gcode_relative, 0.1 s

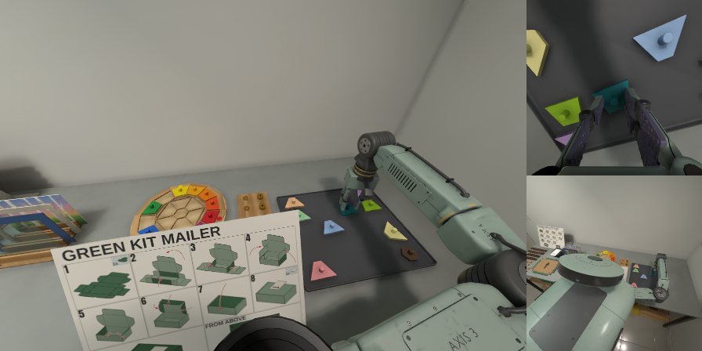R 725 -244 841, 0 0 -100, 3 100 0, 34. Base. Camera 241 10 1348, 76 10 -64, 12 -99 0

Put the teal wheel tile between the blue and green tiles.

G91 G1 X0.1 Y-0.2 Z-2.3 A0.0 B0.0 C0.0 S0.0
